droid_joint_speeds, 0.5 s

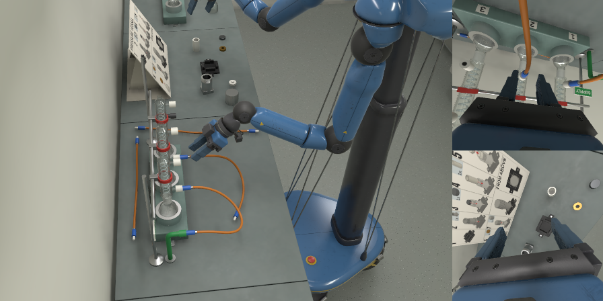R joints 52 36 83 13 -101 -170, 492 -666 1082, 36 -10 -93, -80 -54 -25, 94. L joints -14 0 111 -15 -65 19, 581 144 1003, 74 6 -67, -8 100 0, 38. Torso joints 772. Base. Camera 643 1376 2213, -10 -71 -70, -99 12 1

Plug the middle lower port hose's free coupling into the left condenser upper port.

[0.00, 0.00, -0.01, 0.00, 0.01, 0.00, 0.00, -0.26, -0.28, 0.13, -0.60, -0.31, 0.93, 0.59, 0.000, 0.000, 0.000, 0.000]
